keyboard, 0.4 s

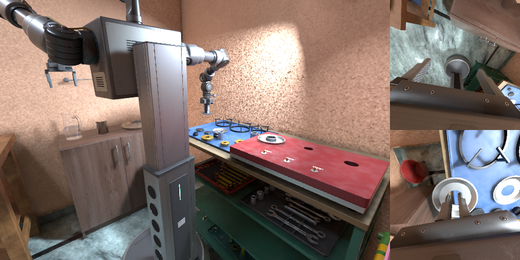R 92 315 1504, 0 100 0, 71 0 -70, 16. L -763 44 1074, 0 100 0, 68 0 73, 110. Base. Camera 436, -1 30 95, 100 2 0

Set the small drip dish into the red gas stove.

R> z4 B 0 0 -2.8
